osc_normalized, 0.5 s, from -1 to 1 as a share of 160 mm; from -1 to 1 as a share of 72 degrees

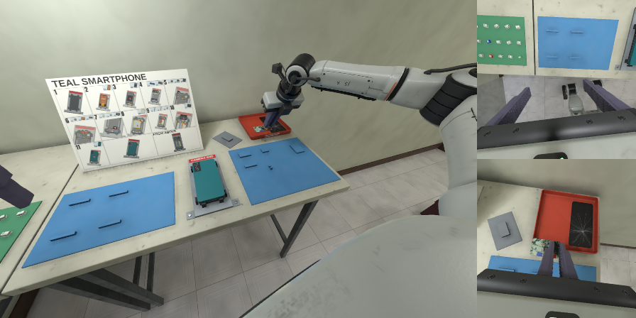R 599 -429 76, 48 -10 -87, -20 -98 -1, 12. L 418 249 208, 0 0 -100, 0 -100 0, 128. Head -28 42. Camera 143 -40 408, 65 -35 -67, -48 -88 0

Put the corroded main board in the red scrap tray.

[0.428, -0.167, -0.115, -0.001, -0.003, -0.010, 0.90, 0.000, 0.000, 0.000, 0.000, 0.000, 0.000, -1.00, 0.000, 0.000]
